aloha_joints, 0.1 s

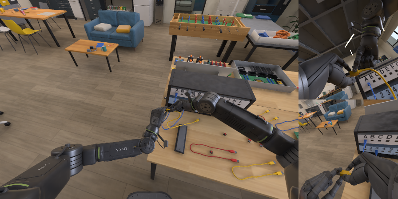R joints 41 52 -55 109 64 -50 83, 503 -110 245, -14 78 -61, 89 -16 -42, 2, tips 13 30 104, 13 52 105, 6 38 53, -9 36 47, -18 35 43. L joints 36 20 -86 94 -77 -57 125, 501 -89 242, 77 -51 -37, -42 1 -91, 9, tips 13 -24 104, 14 -55 105, 6 -38 54, -9 -36 48, -18 -35 44. Torso joints 924. Base. Head 0 48. Camera 133 -1 742, 67 0 -75, 0 -100 0
[0.629, 0.342, -1.500, 1.635, -1.345, -0.993, 2.189, 0.11, 0.013, -0.024, 0.104, 0.014, -0.055, 0.105, 0.006, -0.038, 0.054, -0.009, -0.036, 0.048, -0.018, -0.035, 0.044, 0.710, 0.906, -0.963, 1.909, 1.120, -0.874, 1.446, 0.02, 0.013, 0.030, 0.104, 0.013, 0.052, 0.105, 0.006, 0.038, 0.053, -0.009, 0.036, 0.047, -0.018, 0.035, 0.043, 0.924, 0.000, 0.000, 0.000, -0.001, 0.839]

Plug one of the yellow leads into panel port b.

[0.629, 0.342, -1.500, 1.635, -1.345, -0.993, 2.189, 0.13, 0.013, -0.023, 0.104, 0.013, -0.056, 0.105, 0.006, -0.038, 0.059, -0.009, -0.035, 0.051, -0.018, -0.033, 0.047, 0.711, 0.906, -0.963, 1.909, 1.120, -0.874, 1.446, 0.00, 0.014, 0.042, 0.101, 0.015, 0.040, 0.102, 0.006, 0.038, 0.053, -0.009, 0.035, 0.048, -0.018, 0.035, 0.043, 0.924, 0.000, 0.000, 0.000, -0.001, 0.839]
